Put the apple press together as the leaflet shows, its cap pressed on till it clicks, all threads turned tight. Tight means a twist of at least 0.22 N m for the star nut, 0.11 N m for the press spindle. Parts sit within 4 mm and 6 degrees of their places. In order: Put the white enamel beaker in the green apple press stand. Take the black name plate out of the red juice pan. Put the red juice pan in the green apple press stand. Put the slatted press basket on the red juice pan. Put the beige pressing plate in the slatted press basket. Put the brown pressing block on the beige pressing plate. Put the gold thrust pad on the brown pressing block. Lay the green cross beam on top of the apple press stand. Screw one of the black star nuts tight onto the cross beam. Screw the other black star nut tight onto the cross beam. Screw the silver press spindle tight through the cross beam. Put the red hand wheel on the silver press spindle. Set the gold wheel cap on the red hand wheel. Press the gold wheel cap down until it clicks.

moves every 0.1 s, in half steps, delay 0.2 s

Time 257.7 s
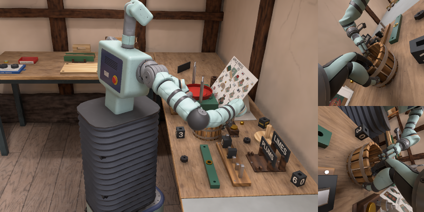C527 R587706594520595524424499565019t512523605i518554606m503556605e545653522 L559706618520597484426526562024t513479604i518441605m503444605e491670701

Rt500505500i500494500m500494500 Lt500497500m500505500
Rt500505500i500493500m500494500 Lt500497500i500504500m500505500
Rt500505500i500499499m500494500 Lt500497500i500505500m500505500
Rt500502500i500498499m500498499 Lt500497500i500505500m501500500
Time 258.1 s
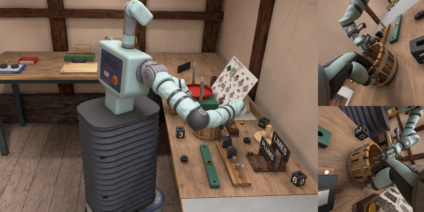C527 R587706594520595524424499565010t513527605i518549606m503550606e545653522 L559706618520597484426526562017t513476604i518443606m503449605e491670701

Rt501508497i499491497m500497498 Lt500496500i500505500m500500499
Rt502516494i499485495m500494496 Lt500496500i500505500
Rt503521491i499482493m500491496 Lt500496500i500505500
Lt500496500i500501500
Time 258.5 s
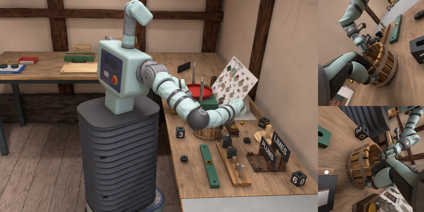C527 R587706594520595524424499565006t513529604i518547606m503548606e545653522 L559706618520597484426526562010t513472604i518450606m503449605e491670701

Rm501493497 Lt500497499i499504498m500502499
Lt501489496i499510496m500505498
Lt502482492i499515494m501507497
Lt502481492i499515494m501507497
Li499515494m500507497
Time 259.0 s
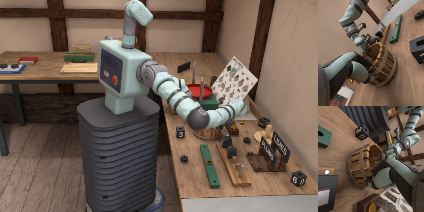C527 R587706594520595524424499565005t512530604i514547606m504548605e545653522 L559706618520597484426526562006t513469604i518451605m503450605e491670701

hold
Lm500507497
hold
R497484500 L496484502
R497464500 L496466502
R497440500 L497440500
R499416502 L496416502
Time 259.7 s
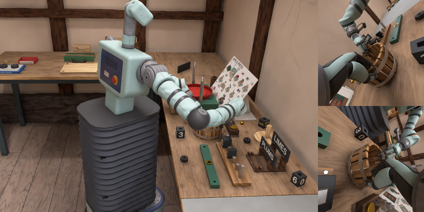C527 R587704594520595524424499565005t512530604i514547606m504548605e545652522 L559704618520597484426526562006t513469604i519451605m503450605e491669701

R498402506 L495400506
R496396512 L495394514
R496394522 L493394522
R496396529t503520491i502483492 L495396531
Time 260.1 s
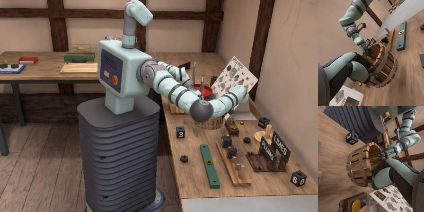C527 R587686595520595524424500565005t512530604i514547606m504548605e547642520 L559686619520597484426526562006t513469604i519451606m503450605e495662703

R496400539 L495400541
R493404550500500500500 L493406550
R493408560i498485494 L491412558
R493416567 L492418568
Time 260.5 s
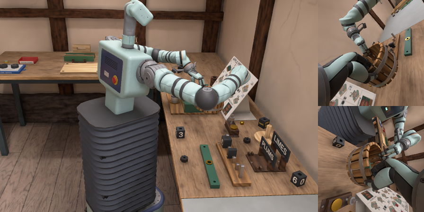C527 R586662604520595524424500565005t513529604i519546606m504547605e553626524 L558662628520597484426526562006t513469604i519451606m503450605e498645713

R491424576 L490428577
R491434583t501520492i500484493 L490436584
R490442590 L490444590
R491450596 L488452593
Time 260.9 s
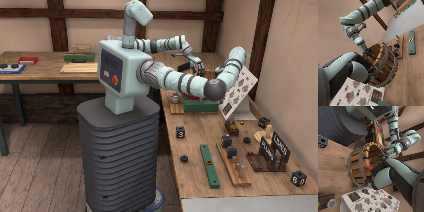C527 R585648618519595523424500565005t512530604i517547606m504548605e561623532 L557648642520597484426526562006t513469604i519451606m503450605e494636721

R490456597i493487495 L488458596
R489460599 L489462599i498516493e455496541
R489462599 L488464600
R489462599t502520492i495485493 L489464599
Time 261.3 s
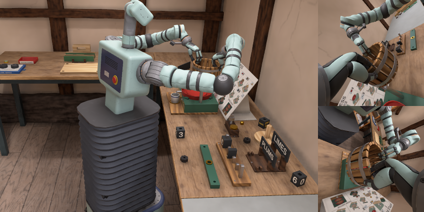C527 R583637642519595523424499565005t513530604i521547606m504548605e574625556 L555637666520597483426526562006t513468604i519451606m504450605e482631735

R487462598 L490464597
R489462599i498483492 L490462597
R489462599 L488462596
R490464594 L488464593
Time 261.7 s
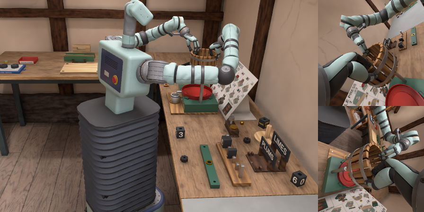C527 R582631661519595523424499564005t511530604i514547606m504548605e578623573 L554631685520597483426526562005t513468604i518451606m503450605e475629740

R490468580 L490470580
R492474561 L490476560
R494482535501500498500 L494482535
R496490512
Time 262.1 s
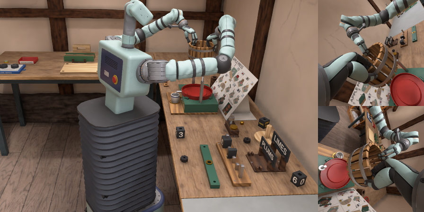C527 R580625680519595523424500564005t512530604i516547606m504548605e577617593 L552625704520596483426526562005t513468604i518451606m503450605e468626744

L498494499
hold
hold
R498502499 L498500499
